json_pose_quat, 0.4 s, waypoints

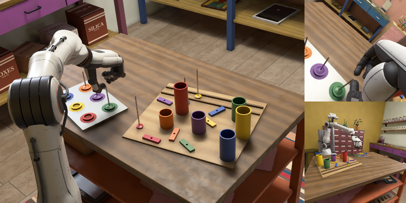R 584 313 104, 11 1 -99, 99 -2 11, 3, tips 24 49 154, 25 85 157, 9 62 105, -14 57 94, -30 55 85. Base. Camera -312 -599 902, 64 51 -57, 57 -82 -10
{"arm": {"position": [0.584, 0.313, 0.104], "rotation": [0.037, 0.712, 0.700, 0.044], "gripper": 0.003, "thumb": [0.024, 0.049, 0.154], "index": [0.025, 0.085, 0.157], "middle": [0.009, 0.062, 0.105], "ring": [-0.014, 0.057, 0.094], "little": [-0.030, 0.055, 0.085]}, "base": [0.000, 0.000, 0.000]}

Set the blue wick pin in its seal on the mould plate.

{"arm": {"position": [0.611, 0.270, 0.134], "rotation": [0.040, 0.768, 0.638, 0.037], "thumb": [0.024, 0.048, 0.155], "ring": [-0.014, 0.057, 0.093], "little": [-0.030, 0.056, 0.084]}}
